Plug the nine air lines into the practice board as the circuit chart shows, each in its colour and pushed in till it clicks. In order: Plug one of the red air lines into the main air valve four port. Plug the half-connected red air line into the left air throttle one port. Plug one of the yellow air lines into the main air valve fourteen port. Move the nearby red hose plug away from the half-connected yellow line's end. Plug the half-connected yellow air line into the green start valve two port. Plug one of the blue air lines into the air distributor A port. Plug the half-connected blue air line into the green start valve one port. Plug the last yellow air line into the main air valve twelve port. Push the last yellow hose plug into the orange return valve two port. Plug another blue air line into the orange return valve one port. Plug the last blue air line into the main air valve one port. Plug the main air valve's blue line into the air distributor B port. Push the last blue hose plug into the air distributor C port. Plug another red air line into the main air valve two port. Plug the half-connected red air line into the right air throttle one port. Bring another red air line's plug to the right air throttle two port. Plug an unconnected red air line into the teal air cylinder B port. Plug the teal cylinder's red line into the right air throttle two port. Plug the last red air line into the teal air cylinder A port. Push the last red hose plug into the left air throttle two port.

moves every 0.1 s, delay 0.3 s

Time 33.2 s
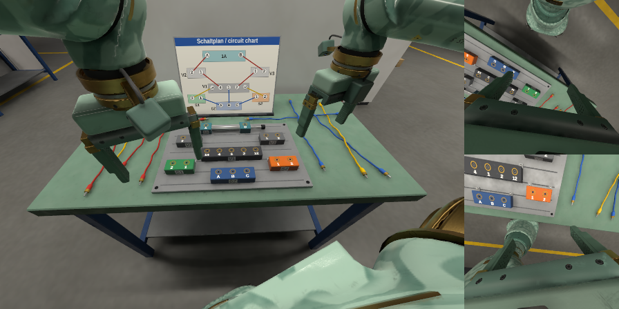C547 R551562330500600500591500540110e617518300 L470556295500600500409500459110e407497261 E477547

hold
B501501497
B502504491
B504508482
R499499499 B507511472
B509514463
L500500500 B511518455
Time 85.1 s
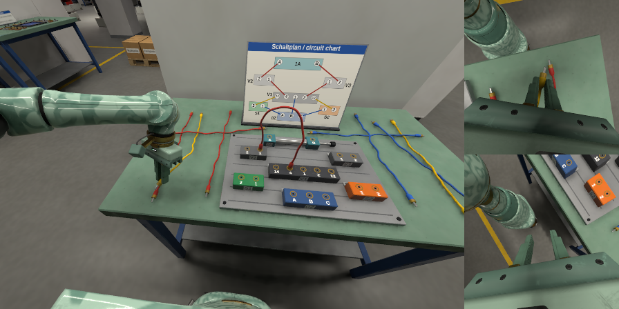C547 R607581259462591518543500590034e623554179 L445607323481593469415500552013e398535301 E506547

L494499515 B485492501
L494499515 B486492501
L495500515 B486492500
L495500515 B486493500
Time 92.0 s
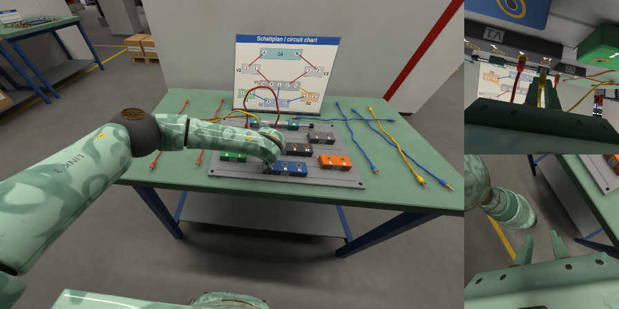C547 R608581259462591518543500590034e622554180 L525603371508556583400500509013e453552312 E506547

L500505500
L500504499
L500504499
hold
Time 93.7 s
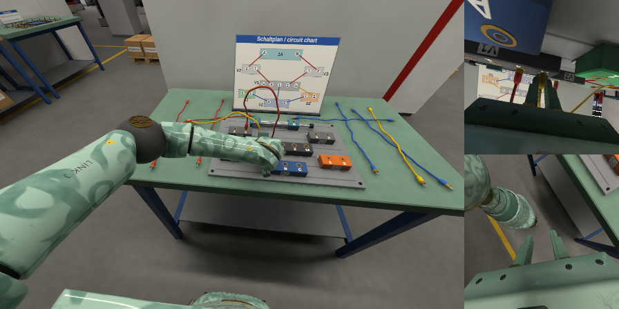C547 R608581259462591518543500590034e622554180 L525608371508553584400500509013e454554312 E506547

hold
hold
L501499499500500499514
hold
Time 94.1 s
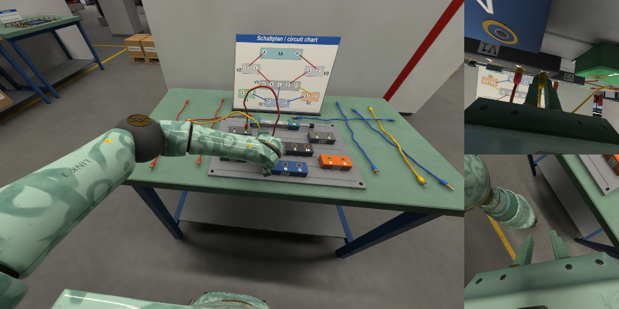C547 R608581259462591518543500590034e622554180 L525608371507556583400499509013e454554311 E506547

L500499500
hold
L498495495
L498489485
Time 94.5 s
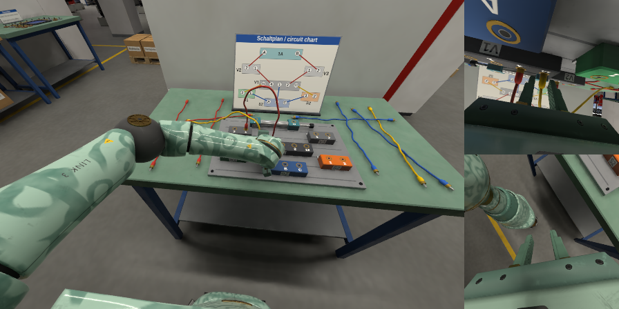C547 R608581259462591518543500590034e622554180 L525608371508555583400500509027e454554312 E506547

L497481480498500501505
L497474479496500501500e492483504
L498468483491500501500e493476505
L499463490485500501500e495471504
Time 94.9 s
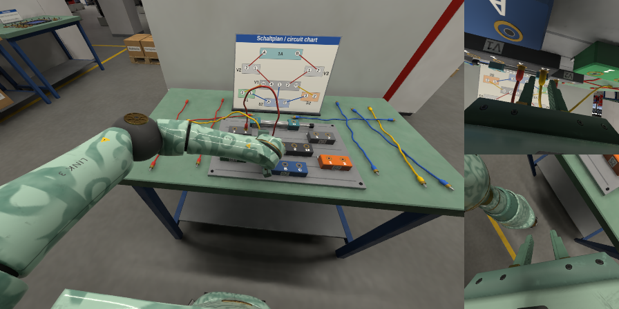C547 R608581259462591518543500590034e622554180 L525605366508556582400500510027e451552312 E506547

L499460495482500502500
L499458496481500502500
L500457495481500502500
L500457495481500502500
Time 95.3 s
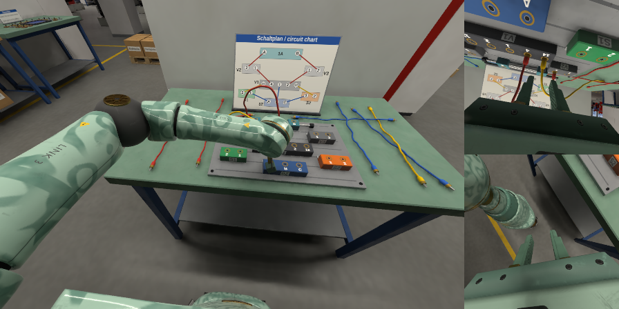C547 R608581259462591518543500590034e622554180 L524590361507569572400500510032e449540314 E506547

L500457495481500502500
L499458495481500502500
L499460494482500502500
L500464495484500501500
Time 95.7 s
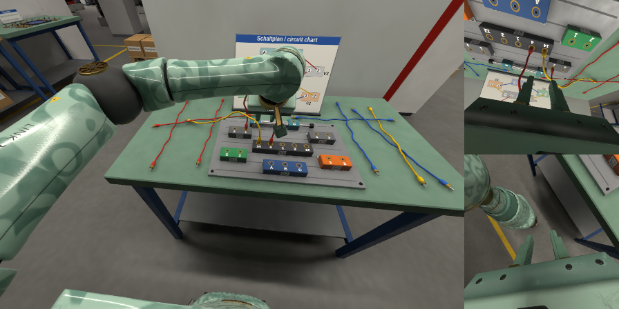C547 R608581259462591518543500590034e622554180 L524571359505587550400500510032e453528313 E506547

L500475497489500501500
L500489498
hold
hold
